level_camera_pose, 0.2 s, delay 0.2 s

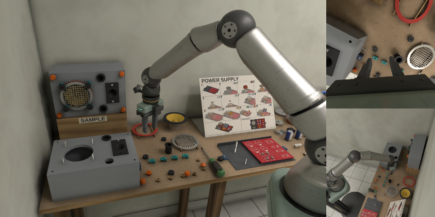R -36 527 867, -2 100 1, 66 1 76, 45. Base. Camera 670, 2 45 89, 100 -4 0
R491632467498600501566501576045 B500500500

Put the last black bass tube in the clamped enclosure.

R509644472500600500569500572045
